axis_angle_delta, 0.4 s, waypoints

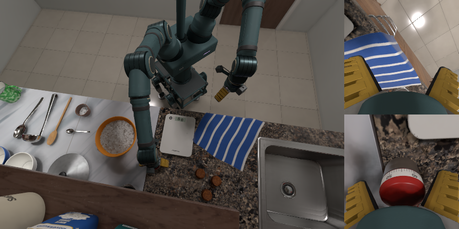R 578 -584 31, 11 -8 -99, 61 79 1, 84. L 526 -106 176, 0 0 -100, 0 100 0, 87. Camera 667 -504 840, -29 17 -94, 58 81 -3

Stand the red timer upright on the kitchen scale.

right position: 0.0 0.0 0.0; gripper: 4.6
left position: 0.0 0.0 0.0; gripper: 8.7
